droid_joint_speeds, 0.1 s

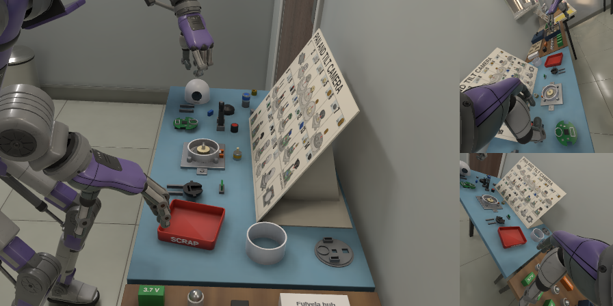R joints 66 91 -33 110 102 -56 -19, 465 -366 152, 0 -1 -100, 82 57 0, 96, tips 15 -12 123, 21 106 124, 4 106 125, -13 107 122. L joints 146 72 -116 128 91 -47 5, 442 177 152, 0 0 -100, -64 77 0, 15, tips 17 -26 106, 17 -69 107, 6 -44 74, -10 -40 66. Torso joints 354. Base. Camera 691 -868 633, -12 83 -55, 98 17 6

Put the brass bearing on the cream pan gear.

[-0.01, 0.02, -0.01, -0.01, 0.03, 0.02, -0.03, 0.00, 0.000, 0.000, 0.000, 0.000, 0.000, 0.000, 0.000, 0.000, 0.000, 0.000, 0.000, 0.000, 0.01, -0.01, 0.00, 0.01, -0.02, 0.00, 0.03, 0.85, 0.000, 0.000, 0.000, 0.000, 0.000, 0.000, 0.000, 0.000, 0.000, 0.000, 0.000, 0.000, 0.000, 0.040, 0.131, 0.01]
